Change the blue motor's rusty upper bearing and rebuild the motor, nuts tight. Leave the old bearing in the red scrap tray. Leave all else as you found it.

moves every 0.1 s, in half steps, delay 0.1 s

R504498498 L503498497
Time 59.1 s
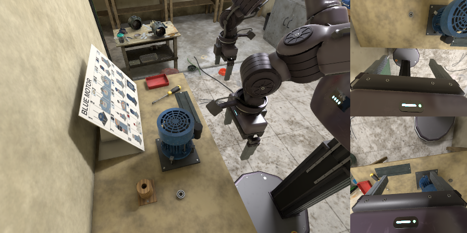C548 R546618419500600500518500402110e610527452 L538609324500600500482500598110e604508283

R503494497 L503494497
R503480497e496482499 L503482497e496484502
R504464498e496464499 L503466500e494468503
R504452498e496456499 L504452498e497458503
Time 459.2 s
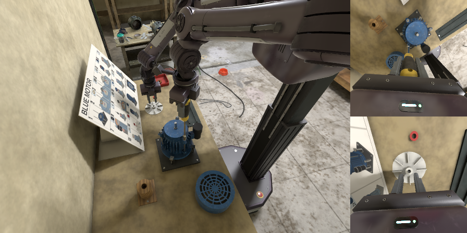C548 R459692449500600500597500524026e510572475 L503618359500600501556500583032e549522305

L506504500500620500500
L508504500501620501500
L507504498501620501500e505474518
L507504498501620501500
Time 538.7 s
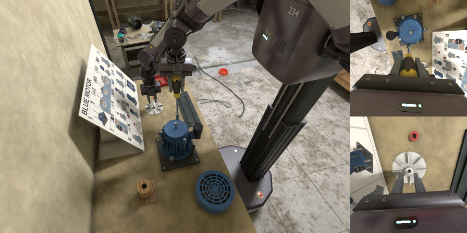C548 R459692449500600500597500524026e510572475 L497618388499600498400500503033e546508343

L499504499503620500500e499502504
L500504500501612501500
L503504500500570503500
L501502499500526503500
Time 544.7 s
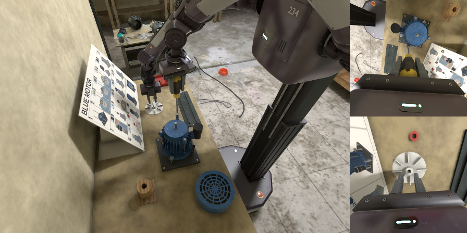C548 R459692449500600500597500524026e510572475 L497618388500600499404500470033e546508342

L499502499500618500500e492510500
L499502499500618500500e493508502
L500502500500618500500e499502510
L501502501500610500500
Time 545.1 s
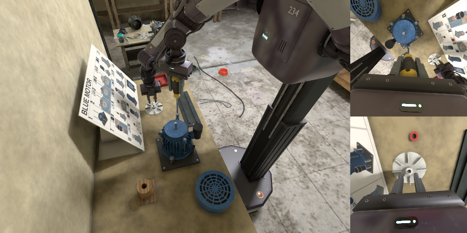C548 R459692449500600500597500524026e510572475 L496618388499600499417500556033e546508341

L503502500500570500500
hold
L504502498500504500500
hold
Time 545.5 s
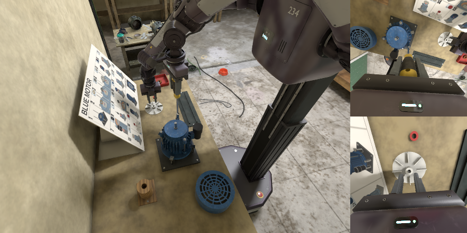C548 R459692449500600500597500524026e510572475 L496618388498600500456499590033e547506344

hold
L504498498
L504494498500492500500
L506492497499454501500
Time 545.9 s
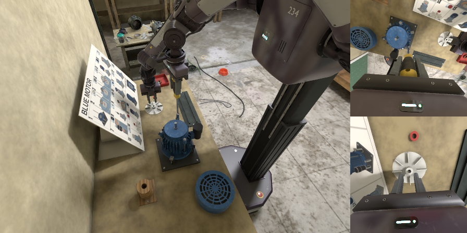C548 R459692449500600500597500524026e510572475 L496618388499600500456500590033e547506344

L505490494499412501500
L507494496501394501500
L507496496501392501500
L507498496500392500500
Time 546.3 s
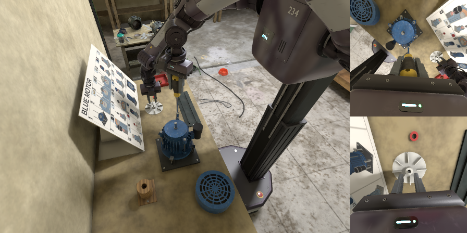C548 R459692449500600500597500524026e510572475 L496617388498600499411499545033e545509340

L507498498500392500500
L508500500500390500500
L508498500500390500500
L507498498500392500500
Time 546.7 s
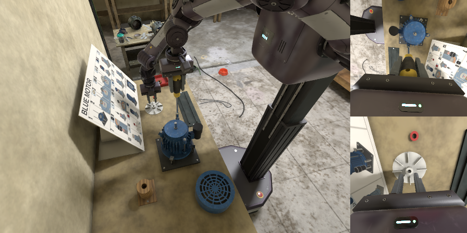C548 R459692449500600500597500524026e510572475 L497617388500600498406499465033e542515335

L507498501500392500500
L507498501500392500500e487530493
L506498503500392500500
L504498504500390500500e493514502
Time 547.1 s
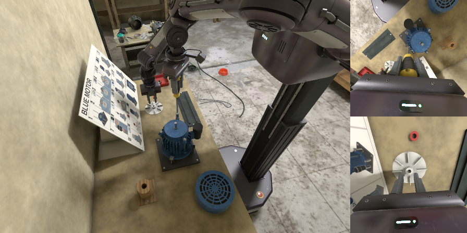C548 R459692449500600500597500524026e510572475 L498617388502600498453499412033e539522331

L503500503499390501500e496506504
L503498503499392501500e497504506
L503498503500392500500e497508500
L501498501500390500500e497508500
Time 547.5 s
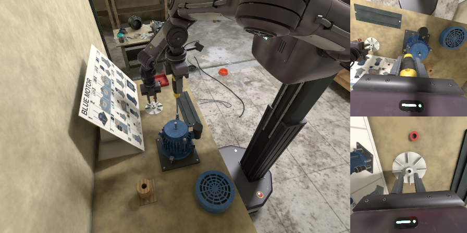C548 R459692449500600500597500524026e510572475 L498617389502600500534499406033e538524331

L500498500500390500500e499504501
L500498500500392500500e499504501
L500498500500392500500e499504501
L499498499500390500500e497508500
